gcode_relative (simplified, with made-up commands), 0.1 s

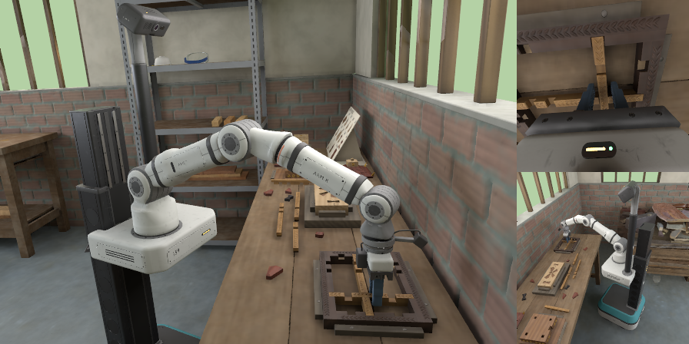R 779 -54 26, -1 0 -100, 37 -93 0, 30. Base. Camera 934 -837 554, -48 83 -28, 87 48 -5

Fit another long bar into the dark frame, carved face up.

G91 G1 X-2.9 Y2.3 Z11.7 A0.0 B0.0 C1.2 S30.1
